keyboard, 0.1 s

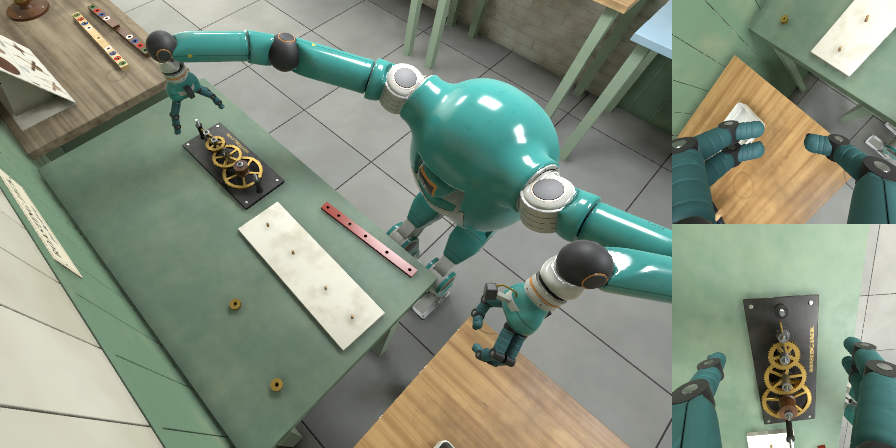R -409 820 853, 5 100 5, 73 -7 68, 126, tips 0 -75 145, 12 73 146, -12 73 146. L 255 725 179, -47 84 -26, 12 35 93, 38, tips 0 28 130, 12 -27 130, -12 -27 130. Base. Camera 956, 0 86 51, 100 0 0

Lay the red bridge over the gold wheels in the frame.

R> d1 s1 x2 thumb 0 6 0 index 0 -6 0 middle 0 -5 0
